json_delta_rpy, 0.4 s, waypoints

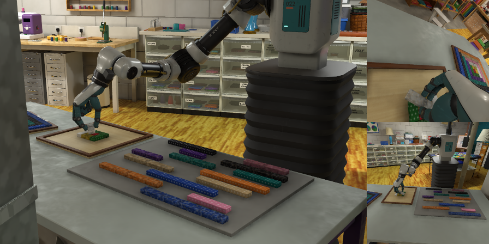R 457 -539 896, -9 10 -99, 67 -73 -14, 18, tips 15 30 125, 24 63 126, 6 63 125, -10 42 57, -22 42 52. Base. Camera 1543 470 1316, -82 -50 -27, -52 86 0

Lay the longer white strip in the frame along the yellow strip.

{"arm": {"position": {"x": 1.2, "y": 1.4, "z": -0.5}, "grip": 0.04, "thumb": {"thumb_x": 1.2, "thumb_y": 6.9, "thumb_z": -2.1}, "index": {"index_x": -0.8, "index_y": -3.5, "index_z": -0.9}, "middle": {"middle_x": -0.2, "middle_y": -2.5, "middle_z": -0.9}, "ring": {"ring_x": -0.1, "ring_y": 0.2, "ring_z": -0.3}, "little": {"little_x": 0.4, "little_y": -0.4, "little_z": 0.3}}, "base": {"forward": -3.4, "left": -3.4, "turn_left": 0.5}}
